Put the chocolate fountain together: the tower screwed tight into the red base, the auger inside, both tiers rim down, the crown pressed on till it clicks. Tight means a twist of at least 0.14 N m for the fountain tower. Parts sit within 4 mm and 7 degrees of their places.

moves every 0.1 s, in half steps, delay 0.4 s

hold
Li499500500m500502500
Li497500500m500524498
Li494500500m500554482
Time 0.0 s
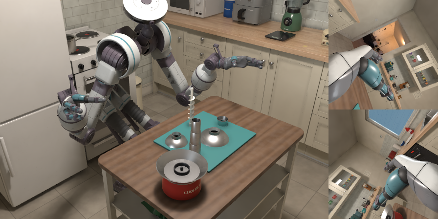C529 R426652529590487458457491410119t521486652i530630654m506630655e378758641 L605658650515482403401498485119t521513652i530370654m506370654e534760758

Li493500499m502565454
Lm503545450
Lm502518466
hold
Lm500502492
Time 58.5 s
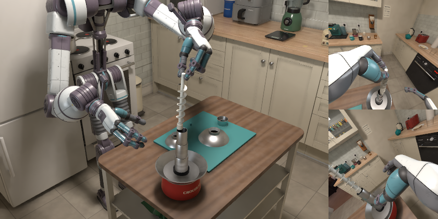C529 R475658491588547504504501400100t521497653i530618655m506618655e366689596 L515606501461579453426504567000t529451653i532423657m509446593e538621644

L491502506498468496500
L492502505499472497500
L496500502499484497500
L499500502501494498500
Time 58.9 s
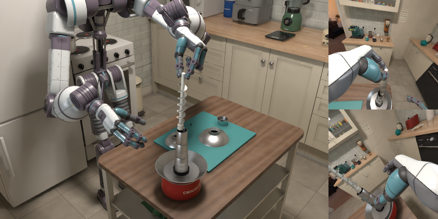C529 R475658491588547504504501400100t521497653i530618655m506618655e366689596 L514606502477578443411507546000t529451653i532423657m509446593e535623642

L502502501
hold
hold
L498502499501498498500
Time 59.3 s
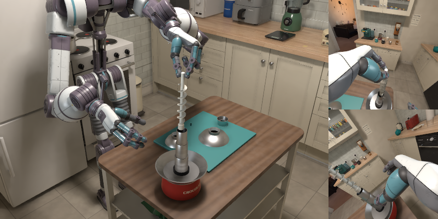C529 R475658491588547504504501400100t521497653i530618655m506618655e366689596 L513606503485578439406509534000t529451653i532423657m509446593e533623640

L497506501504494498500
L497514501504492498500
L497524501
L498538499501498498500e498516506
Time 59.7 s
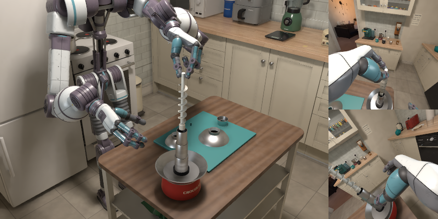C529 R475658491588547504504501400100t521497653i530618655m506618655e366689596 L514606503486578440406509533000t529451653i532423657m509446593e533623639

L500548500e501520510
L502554501e500528514
L500560500e498532515
L500564500e496534517
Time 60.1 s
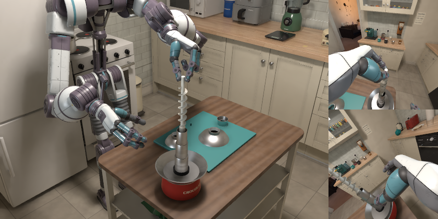C529 R475658491588547504504501400100t521497653i530618655m506618655e366689596 L513612503489580441405510530000t529451653i532423657m509446593e531625639

L499562502e496532517
L499558502e495530516
L500552500e494526513
L500542500e496520510
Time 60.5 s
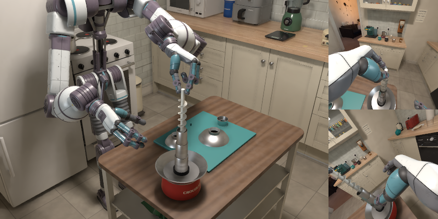C529 R475658491588547504504501400100t521497653i530618655m506618655e366690596 L513625503490580441405510530000t529451653i532423657m509446593e531631642

L499536502e497516508
L500526500
L500518500
hold
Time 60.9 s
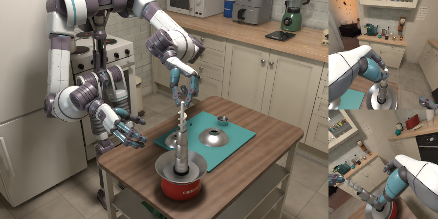C529 R475658491588547504504501400100t521497653i530618655m506618655e366689596 L513636503490580441405510530000t529451653i532423657m509446593e530637645

hold
hold
L500500500
L500504500
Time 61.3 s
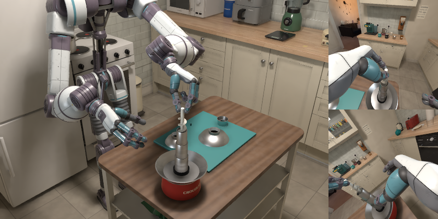C529 R475658491588547504504501400100t521497653i530618655m506618655e366689596 L513640503490580441405510530000t529451653i532423657m509446593e530639647

L500512500
L500522500
L500532500
L500536500
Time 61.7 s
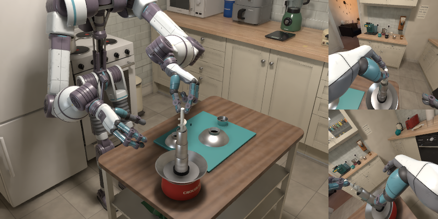C529 R475658491588547504504501400100t521497653i530618655m506618655e366689596 L513640503490580441405510530000t529451653i532423657m509446593e530639647

L500536500
L502532501e499512509
L500526500e502508508
L500522500e500508507
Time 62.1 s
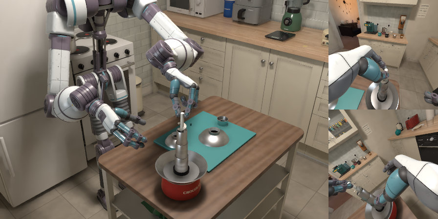C529 R475658491588547504504501400100t521497653i530618655m506618655e366689596 L513647503490580441405510530000t529451653i532423657m509446593e529642648

L500520500e498508506
L500516500
L499510502
hold
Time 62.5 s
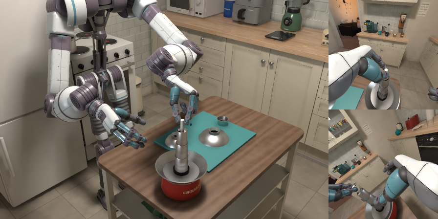C529 R475658491588547504504501400100t521497653i530618655m506618655e366690596 L513653503490580441405510530000t529451653i532423657m509446593e528645649

hold
hold
Lt500501500i500503499
Lt499500500i500501500
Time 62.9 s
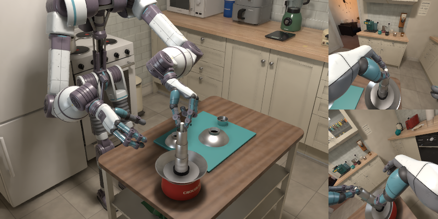C529 R475658491588547504504501400100t521497653i530618655m506618655e366689596 L513655503490580441405510530000t529452653i532423657m509446593e528646650

Lt500500499i500499500
Lt501500500
Lt500501500i500499500
Lt500502500i500499500
Lt499505500i499496500
Lt496509500i495496499
Lt494511500i493494498
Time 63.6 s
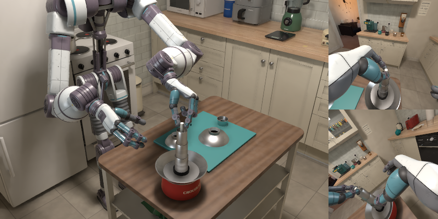C529 R475658491588547504504501400100t521497653i530618655m506618655e366690596 L513655503490580441405510530000t529453653i532421657m509446593e528646650

Lt495512500i495494498
L501502498t497500500i497504499
L501504498t498500500i498503500
L500504500t499502500i498499500
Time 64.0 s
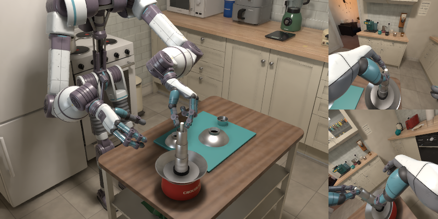C529 R475658491588547504504501400100t521497653i530618655m506618655e366690596 L513655503490580441405510530010t525462653i527417656m509446593e528645650

Lt499508500i498493499
Lt499510500i498490499
Lt499511500i498489500
L502494508t500511500i499489500
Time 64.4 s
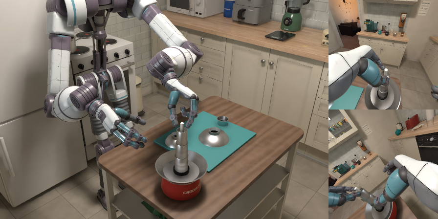C529 R475658491588547504504501400100t521497653i530618655m506618655e366690596 L513656503490580441405510530014t522466653i524417655m509446593e528646650

L506482525t500511500i499490500
L511476550499498502500t500511500i500490500
L521478579498496503500t500509500i500492500e539512558
L530496598497496505500e546522581
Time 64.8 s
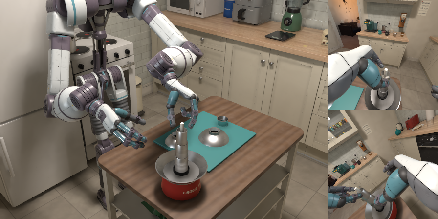C529 R475658491588547504504501400100t521497653i530618655m506618655e366690596 L513655504490580441405510530034t521479654i521404655m509446593e528646650

L541524604497492508500e539534596
L546548603498490511500e531542605
L547558601496490510500e525542610
L547560601495488508500e520540614
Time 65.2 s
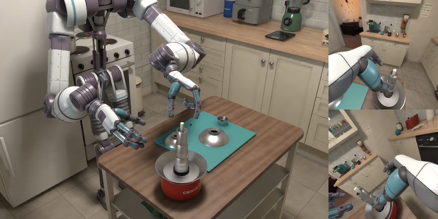C529 R475658491588547504505501400100t521497653i530618655m506618655e366689596 L517651519490578439404509527051t521491654i521393655m509446593e536649663

L544560602495488508500e514534616
L544560602494488506500e511528616
L545560600495488504500e507522616
L544564599494488501500e504518616
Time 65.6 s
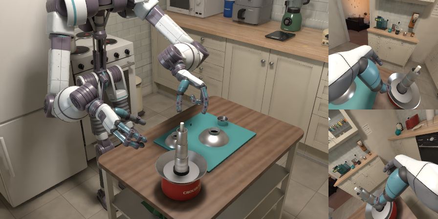C529 R475658491588547504504501400100t521497653i530618655m506618655e366690596 L527663541490576435402503519052t521491654i521393655m509446593e541658686

L544560599493488500500e501510617
L544560599494488501500e497506617
L544560599494488501500e495500613
L544560599493488500500e493494612
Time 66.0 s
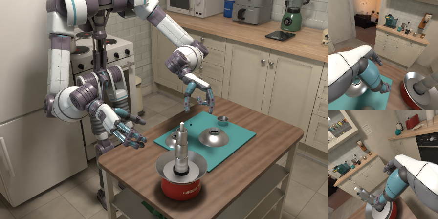C529 R475658491588547504504500400100t521497653i530618655m506618655e366690596 L537675562493572431401500510052t521491654i521393655m509446593e543663711

L543562601493488500500e491488608
L543564584496488500500e486490589
L540572556496490500500e481502556
L528570523496492500500e479514522
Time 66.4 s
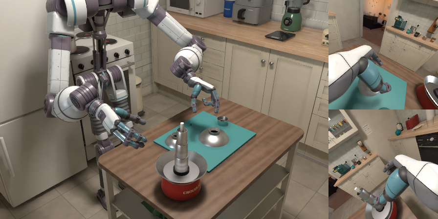C529 R475658491588547504504501400100t521497653i530618655m506618655e366690596 L547688584499569427400500502052t521491654i521393655m509446593e542663736

L513556491e482522491
L505528477
hold
L501502498
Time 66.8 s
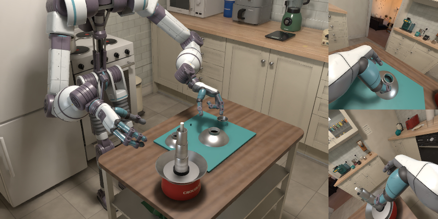C529 R475658491588547504504501400100t521497653i530618655m506618655e366690596 L555703597504566425400500494052t521491654i521393655m509446593e538663750

hold
hold
L502508489t500497500i500502500
L503520476t500495500i500504500
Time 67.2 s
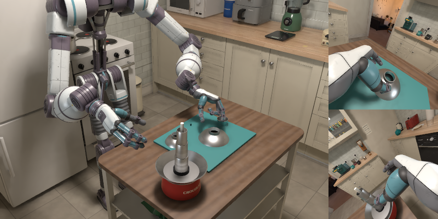C529 R475658491588547504504501400100t521497653i530618655m506618655e366689596 L556707594505565425400500494052t521491654i521393655m509446593e537665747

L504530464
L505536458t500497500i500504500
L503532462t500497500i500504500e491518461
L503522473t500497500i500504500
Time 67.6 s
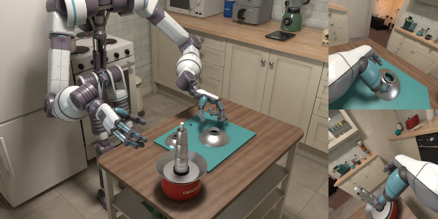C529 R475658491588547504504500400100t521497653i530618655m506618655e366689596 L556709592505565425400500494048t521489654i521395655m509446593e536667745

L500510488t500497500i500505500
L499504497t500497500i500505500
Lt500496500i500505500
Li500505500
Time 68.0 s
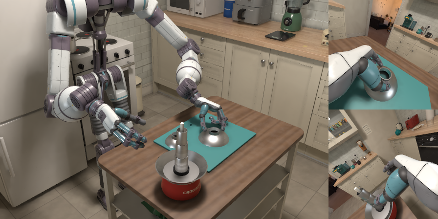C529 R475659491588547504504501400100t521497653i530618655m506618655e366690596 L557715584505566425400500494042t521485654i521400655m509446593e534671737

Lt500496500i500506500
Lt501496500i501506500
Lt500496500i500501500
Lt500497499i500504499
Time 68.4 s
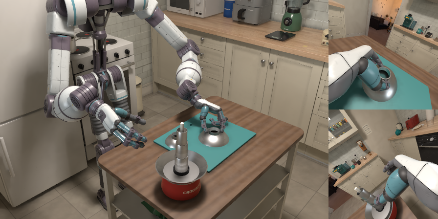C529 R475658491588547504504500400100t521497653i530618655m506618655e366690596 L557716583505565425400500494035t521481654i521406655m509446593e534671737

Lt501493499i501508499m500500497
Lt501490498i502512498m500501496
L500496500m500500496
L498482499t500488499i501512498m500500496
L499462494m500500496
L493436481500502500500t501489499m500500496e519484486
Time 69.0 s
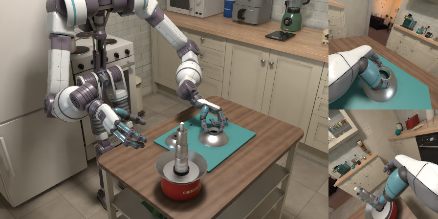C529 R475658491588547504504501400100t521497653i530618655m506618655e366690596 L557716583505565425400500494031t521479653i522409655m509446591e534671737

L484420466500504500500e524482470
L474412448500506500500m500500496e521486452
L465414435502508501500e516492437
L463412427500510500500m500500496e515490429
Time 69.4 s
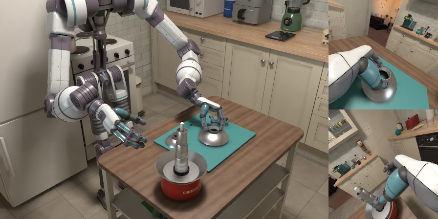C529 R475658491588547504504500400100t521497653i530618655m506618655e366690596 L557710583505565425400500494030t520478653i522410655m509446586e536669736

L463412427500510500500e514488426
L464412430500510500500m500499498e512484422
L464412430500510500500e510482421
L465410428500510500500e509478418
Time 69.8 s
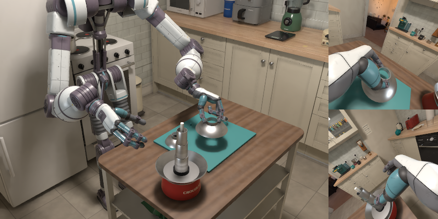C529 R475658491588547504504500400100t521497653i530618655m506618655e366690596 L551691571501565424400500499030t521478653i522410655m509446581e539667723

L465414428500510500500e507476414
L464414430500510500500e504474415
L464412430500510500500e503470414
L464410430500510500500e499464412
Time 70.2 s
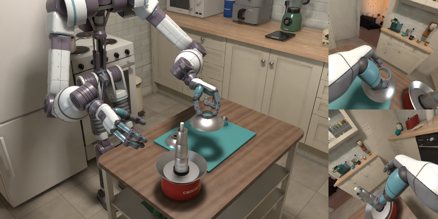C529 R475658491588547504504500400100t521497653i530618655m506618655e366689596 L542672555496565425400500506030t521478653i522410655m509445579e542663705

L462414429500510500500e496462412
L459420422499510502500e491460409
L457434416499510502500e484462409
L453454406498512499500e474466410
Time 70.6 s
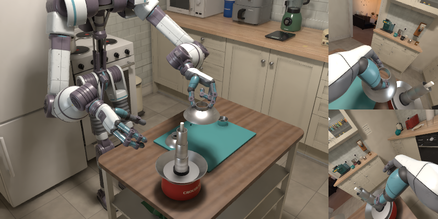C529 R475658491588547504504500400100t521497653i530618655m506618655e366689596 L534653540490566425401500513030t521478653i522410655m509445579e542657686

L449472401498514499500e468470413
L450490404500512500500e465476421
L457498416498510499500e465480433
L470512443498508499500
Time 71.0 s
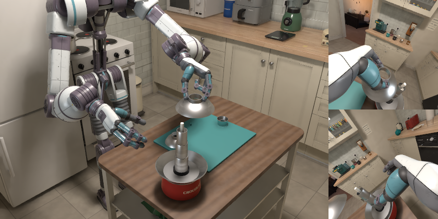C529 R475658491588547504504501400100t521497653i530618655m506618655e366689596 L525638522484566426402500521030t521478653i522410655m509445579e539648667

L485522471
L496522491
hold
hold
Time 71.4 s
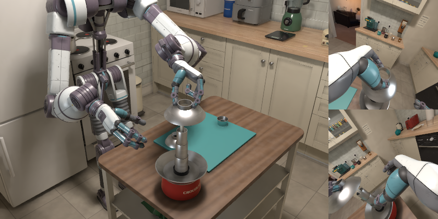C529 R475658491588547504504501400100t521497653i530618655m506618655e366690596 L515636502478566428405500530030t521478653i522410655m509445579e531644652

Lt502489498m500499500
hold
hold
L501516506497500501500
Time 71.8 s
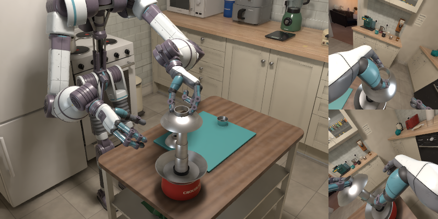C529 R475658491588547504504500400100t521497653i530618655m506618655e366690596 L514639500477566428405500531030t521478653i522410655m509445579e530645652

L502534508494500501500
L503554507e497528524
L502560501e494524520
L500566500e491526518
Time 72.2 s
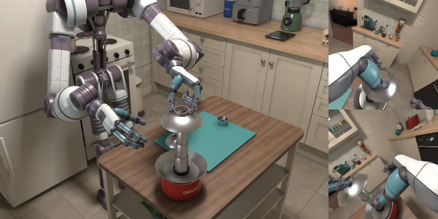C529 R475658491588547504504501400100t521497653i530618655m506618655e366689596 L514639500477565428405500531031t521478653i522410655m509444579e530646653

L499570502e487530517
L499568502e488530516
L500562500e489524514
L500554500
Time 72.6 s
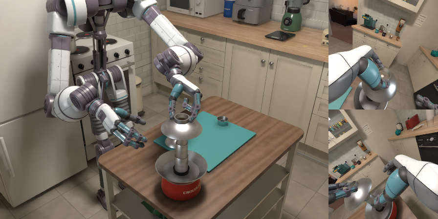C529 R475658491588547504504500400100t521497653i530618655m506618655e366689596 L514651501477564427405500531031t521478653i522410655m509444579e528652657

L500534500
L499518502
L499508502
hold
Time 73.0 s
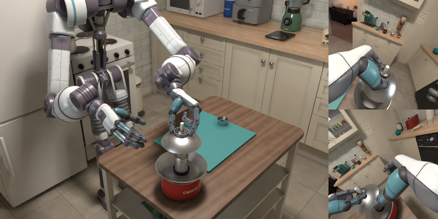C529 R475659491588547504504501400100t521497653i530618655m506618655e366690596 L514666501477564427405500531031t521478653i522410655m509444579e526657659

hold
hold
L503502499
L504504498499500497500
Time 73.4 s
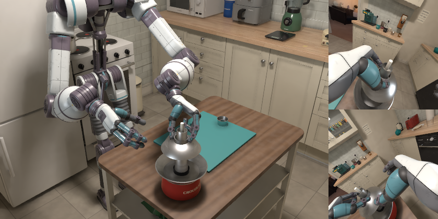C529 R475658491588547504504501400100t521497653i530618655m506618655e366690596 L514669501477564427405500531031t521478653i522410655m509444579e525658660

L501506498
L500508500
L500510500
L502510501
L500510500
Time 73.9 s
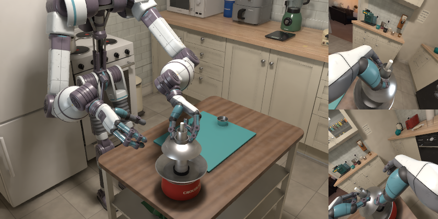C529 R475658491588547504504501400100t521497653i530618655m506618655e366690596 L514670501477564426405502531031t521478653i522410655m509444579e525658660

L500510500
L500512500
L499512502
L499510502
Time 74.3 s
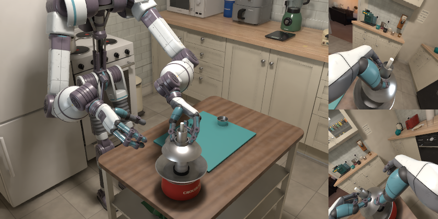C529 R475658491588547504504501400100t521497653i530618655m506618655e366690596 L514672501478564426405502530031t521478653i522410655m509444579e524659660

L500510500e503498502
L500510500
L500510500
L500510500
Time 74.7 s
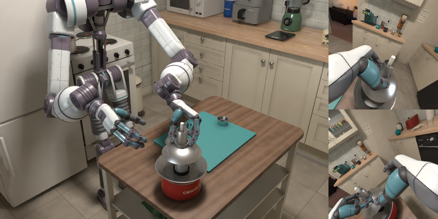C529 R475658491588547504504501400100t521497653i530618655m506618655e366690596 L514674501477564426405502531031t521478653i522410655m509444579e523660661

L500510500
L500510500
L499510502
L502508501
